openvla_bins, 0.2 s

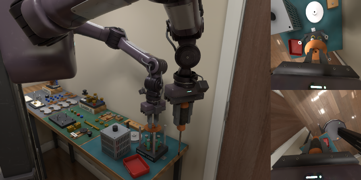R 147 96 624, 1 93 36, -94 13 -31, 29. L 83 166 937, 1 94 35, 87 -19 46, 22. Base. Camera 647, -1 -93 -36

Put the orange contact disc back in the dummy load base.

128 128 128 128 128 128 1 128 129 128 128 128 128 0 128 128 128
